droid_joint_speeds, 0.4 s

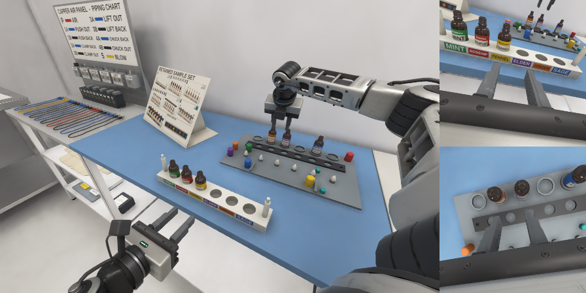R joints 104 74 -101 80 -109 83 68, 476 -574 126, 19 -37 -91, -89 -46 0, 38. L joints 47 28 -86 113 -15 -22 -114, 384 -123 45, 43 -88 -17, -90 -44 0, 41. Torso joints 388. Base. Camera 113 -50 422, 69 -47 -55, -57 -82 0

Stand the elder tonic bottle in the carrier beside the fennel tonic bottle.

[-0.14, -0.07, 0.03, -0.59, 0.08, -0.26, -0.44, 0.65, 0.00, 0.00, 0.00, 0.00, 0.00, 0.00, 0.00, 0.63, 0.000, 0.000, 0.000, 0.000]
